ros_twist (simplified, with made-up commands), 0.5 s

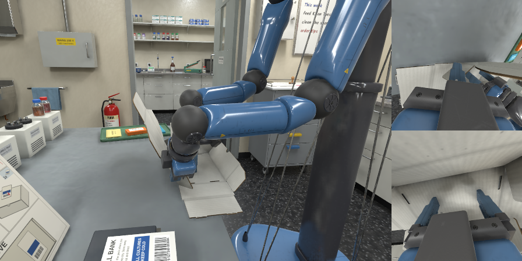R 460 -6 795, 0 0 -100, 4 -100 0, 93. L 524 170 840, 10 -55 -83, 13 -82 56, 0. Base. Camera 562 739 1152, -15 -94 -30, -99 15 2

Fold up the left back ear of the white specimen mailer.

right_twist: {linear: {x: 0.000, y: 0.000, z: 0.000}, angular: {x: 0.00, y: 0.00, z: 0.00}}
right_gripper: {position: 0.094}
left_twist: {linear: {x: -0.013, y: -0.161, z: -0.031}, angular: {x: 0.00, y: 0.01, z: -0.20}}
left_gripper: {position: 0.000}
cmd_vel: {linear: {x: 0.000, y: 0.000}, angular: {z: 0.000}}
